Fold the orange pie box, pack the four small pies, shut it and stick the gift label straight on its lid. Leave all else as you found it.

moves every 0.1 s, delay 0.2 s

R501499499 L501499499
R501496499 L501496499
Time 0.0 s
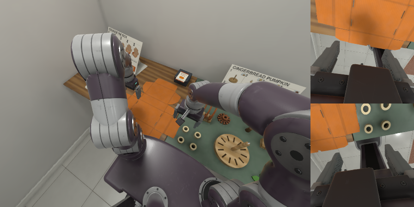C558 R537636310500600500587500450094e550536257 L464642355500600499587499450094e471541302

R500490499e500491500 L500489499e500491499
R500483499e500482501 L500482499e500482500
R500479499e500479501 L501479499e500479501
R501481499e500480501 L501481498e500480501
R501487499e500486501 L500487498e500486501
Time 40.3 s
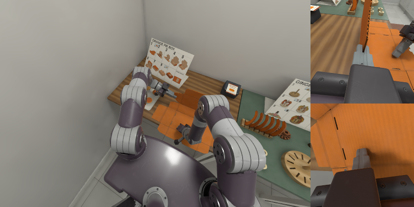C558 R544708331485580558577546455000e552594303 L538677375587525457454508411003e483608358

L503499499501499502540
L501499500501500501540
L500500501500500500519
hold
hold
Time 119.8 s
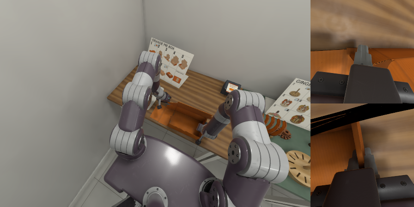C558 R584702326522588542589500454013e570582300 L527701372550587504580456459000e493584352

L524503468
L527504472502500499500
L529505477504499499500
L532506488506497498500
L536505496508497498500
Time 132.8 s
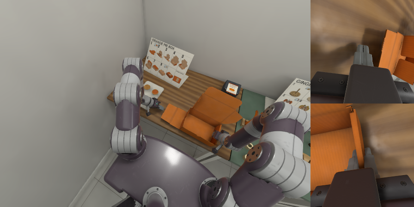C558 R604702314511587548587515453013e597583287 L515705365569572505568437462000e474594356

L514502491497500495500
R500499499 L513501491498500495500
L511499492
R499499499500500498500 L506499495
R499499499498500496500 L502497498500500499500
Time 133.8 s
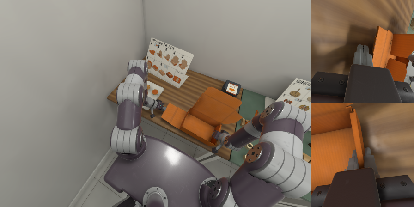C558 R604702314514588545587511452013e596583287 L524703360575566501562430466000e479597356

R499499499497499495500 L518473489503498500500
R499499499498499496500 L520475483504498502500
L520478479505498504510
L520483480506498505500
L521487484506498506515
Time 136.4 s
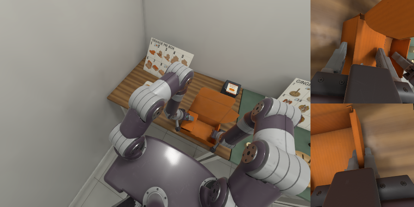C558 R604702314522588541588500452013e590582290 L557693340563575519575448459064e521580329

L500506499504500508500
L500507500505500509504
L499509500505500509504
L499512500505500509500
L499514500505500510500
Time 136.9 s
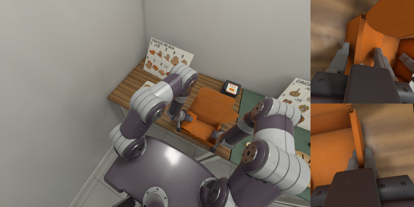C558 R604702314522588541588500452013e590583291 L557695340553581524580460456054e524579325

L498514500505500511504
L498511501505500510490
L498510501505500509500
L498509500504500507495
L499506500503500504500
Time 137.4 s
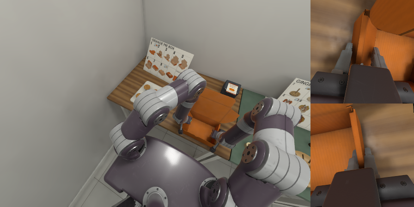C558 R604702314522588541588500452013e590582290 L555701340537587533586481453042e530581319

L499504500
hold
hold
L500500500499500500500
hold
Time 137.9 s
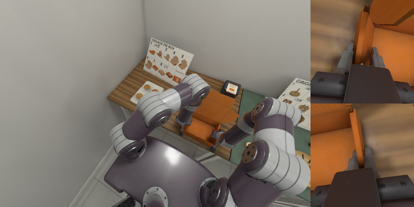C558 R603702314522588541588501452013e590582290 L555703341530588537587490452038e533583316

hold
L496503502502500503493
L492505504505500507500
L492503507506500508493
L494500509506500507500
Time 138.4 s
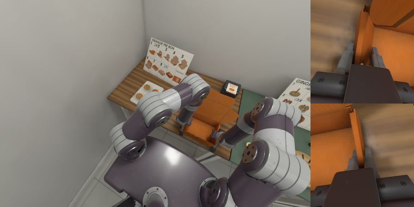C558 R603702314522588541588500452013e590582290 L554704341528588538587493452032e534584316

L494499507504500505493
L495498504
L497498502501499501493
L498498501
L498498501501500501494
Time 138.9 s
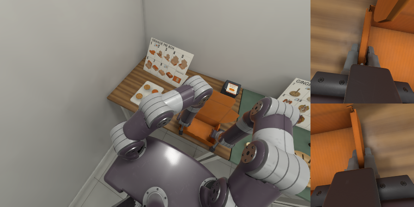C558 R603702315522588541587501451013e589582291 L552704344520588544587505451021e535584315

hold
L498500501501499501495
hold
L498500501501500501495
hold
L498500500501499501500
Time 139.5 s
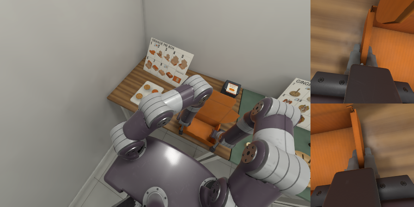C558 R603702315522589541587501451013e590582290 L552703344520588544587504451013e535584315

hold
hold
L498503501502499502508
L498506501502499503500
L498508501
L498510501502500502508
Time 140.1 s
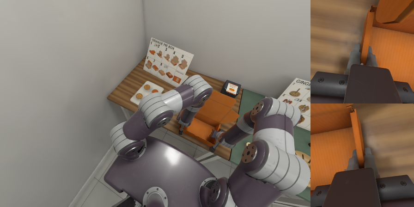C558 R603702314522589541587501451013e590582291 L552704344520588544587505451014e535584315

L498512501
L498510500501500502508
L498510500502499503500
L498510500
hold
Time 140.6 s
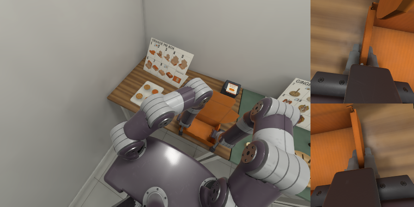C558 R603702315522589541587500451013e590582291 L552707344518588545587507451016e537587315

hold
hold
hold
hold
hold
hold
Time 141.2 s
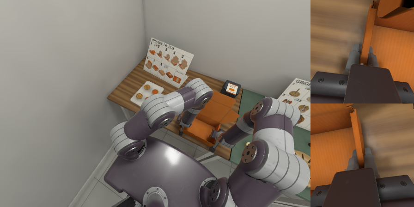C558 R604702315522588541587500451013e590583291 L552707344517588544587508451016e537588315

L499505501503500501515
L499502501502500501510
L499499500502500500500
R499499500501499501519 L500497500
L500494499501500497500
L499491497498500496500
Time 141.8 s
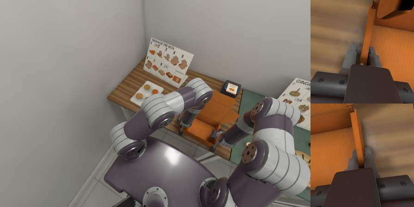C558 R603702314522589541587500451013e589582291 L552707344516588545587509451026e537587315

L498490496497500496500
R499497499 L498491496497500496482
R498488497 L499495498498500497500
R497476493500500501500 L499500499
R497464489500500502500
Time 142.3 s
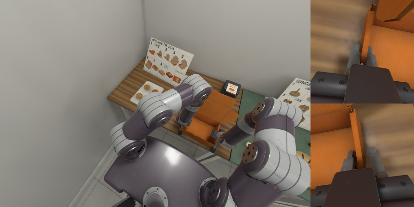C558 R603701314521588542588501452032e590582290 L552703343522588541587501451013e534583315

R500458487500499503518 L499499499500500500495
R507463491502490504500 L499499499
R516472495504480505500
R523478496504476505500
R525480495504475505500
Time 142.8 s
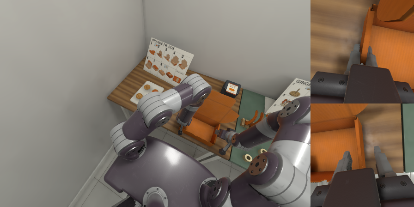C558 R605683309513588545592507462050e591564279 L552703343523588541587500451013e534583316

R525481494504474505500
R525481493504474505500
R522483497505475505500
R519485503505475506500
R515487512506476507500
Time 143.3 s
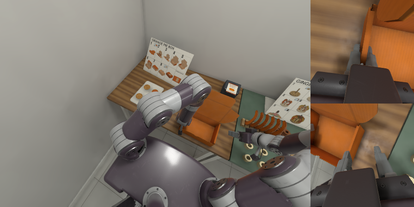C558 R619672306482584551598515509050e605559265 L552703343523588541587500451013e533583316

R512488518508477508500
R510489521509477508500
R510489521509477508500
R510489521509477508500
R509489521509478508500
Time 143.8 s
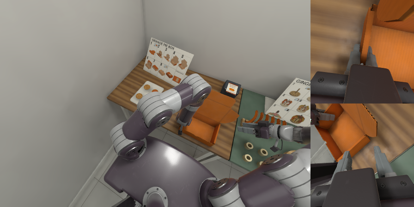C558 R627665315449573545581523554050e615570266 L551703343523588541587500451013e533583316

R507491518507482507500
R505493513506486505500
R501496506
R499498502502498501500
hold
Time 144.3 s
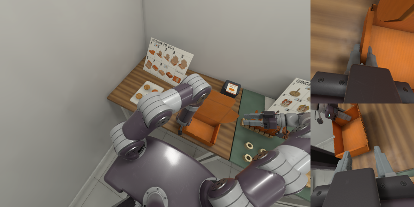C558 R632661324428562531555523580050e621592274 L551703342523588541587500451013e533583316

hold
hold
hold
R497499500 L498499500
R496499500 L497500501
hold
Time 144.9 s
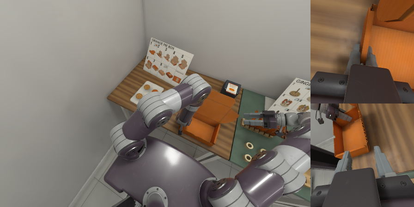C558 R632660324427561531554523581050e622594275 L551703342523588541587500451013e533583316

hold
hold
R495503502
R490507504
R485510507499499500500
R482513509
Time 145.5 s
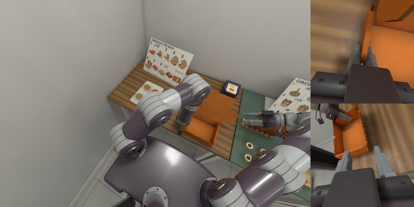C558 R631661325427561531554523581050e621594275 L551703343523588541587500451013e533583316

R481515509500499500500
R481514508500499500500
R484511507
R489508505500500500460
R494504502500500500460
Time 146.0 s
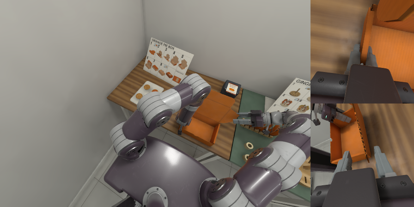C558 R622669330426561529552524582050e618595280 L551703343523588541587500451013e533583316

R497501500500500500461
hold
hold
hold
R498498499499500500500
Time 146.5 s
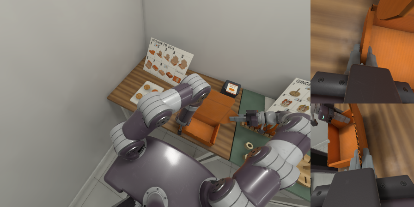C558 R620672331426561529552524582006e617596281 L551703343523588541587500451013e533583316

R496498499499505499500
R495498498498512498500 L499499500
R493498496497518497500
R492497496497522496500
R492497496496524496500
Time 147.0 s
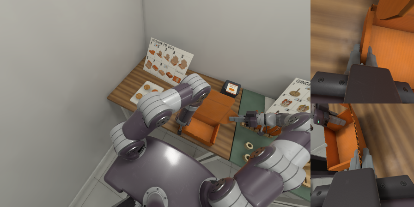C558 R619672331433563538563523574006e617590280 L551703343523588541587501451013e533583316

R492497496496524496500
R491497497497524496500
R491497498497524496500
R491498499497524496500
R492498499497524496500
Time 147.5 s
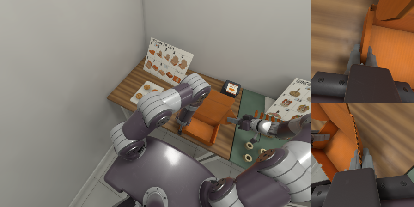C558 R616671329464572560592517535006e610571274 L551703343522588541587501451013e533583316

R492498500496524496500
R492498501496524496500
R493498501497524496500e475489511
R493499501497525495500e473491513
R494499502496525495500e470494516
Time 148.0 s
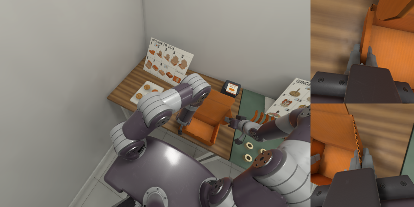C558 R613670328500577564599509489006e598561275 L551703343522589541587501451013e533583316

R494499502496525495500
R495499503497525494500
R496499503497525494500
R497500502497521495500
R498500501498516496500
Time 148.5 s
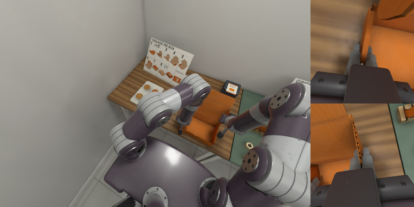C558 R609670329535579550583498445007e582558283 L552703343523589541587500451013e534583316

R499500500
R500500499500503499528
hold
hold
hold
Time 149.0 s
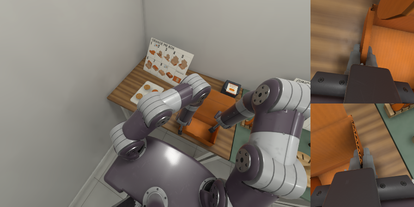C558 R608670330547579541571494430024e573558288 L551704343522589541587500451013e534583316

R500498500
R499494497501495501500
R498489493502488502500
R498485488503482504500
R499482484503478506500
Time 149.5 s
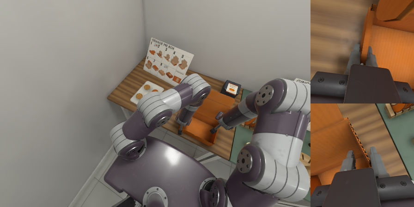C558 R608669329544578544575495434035e574558287 L551704343523589541587500451013e534583316

R501479481503476507500
R504480481504478507500
R513488483507488510500
R523497487510498515465
R528504491511505518500
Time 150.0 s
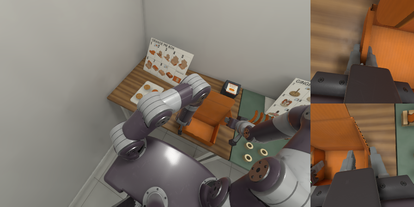C558 R610659320516578561594507467035e584549270 L551703343523588541587500451013e534583316

R528509495511508519500
R521519507505507517500
R513526519497505514500
R507525522495504510500
R503519518496503506500
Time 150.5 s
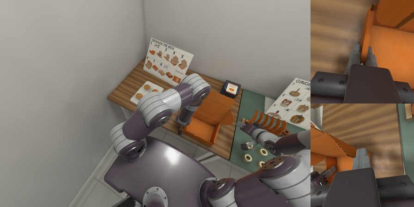C558 R624666319498571571583541462000e604558265 L551703343523588541587500451013e533583317

R500509510497502503500
hold
hold
hold
R494498497
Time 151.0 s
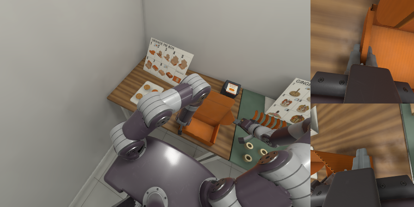C558 R626673325494574567578546457000e608566271 L551703343522589541587500451013e533583316

R488498495
R481497493
R476497492
R474498495
R474499499
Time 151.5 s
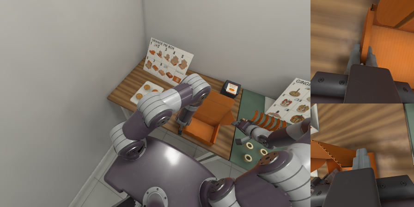C558 R620672323494574567578545456000e606564271 L551704343523589541587500451013e533583316

R474501503499499500500
R475503507498498500500
R476505510497498501500
R479505512497499501500
R484505517496498501500
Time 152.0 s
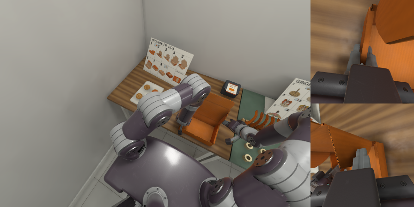C558 R607673325493575565578544457000e600562275 L551704343522589541587500451013e533583316

R490505522496498501500
R494504524497498502500
R495502524498498502500
R497502524498498501500
R498503522498498501500
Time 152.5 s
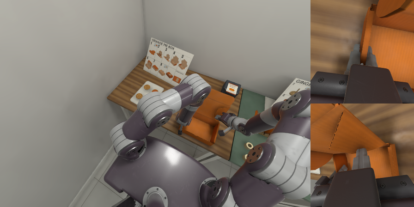C558 R601676336489579560578544456000e594564283 L551704343522588541588500452013e534583316

R500505518498499501500
R501505513498499501500
R501502506
hold
hold
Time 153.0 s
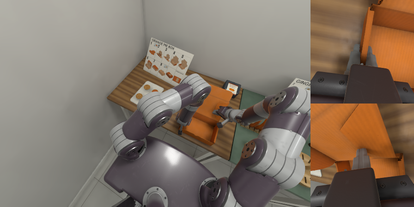C558 R602678346486581556579544456000e592568289 L551704343522589541588500452013e534583316

R499499499500500500500
hold
R499500500
hold
R499499498
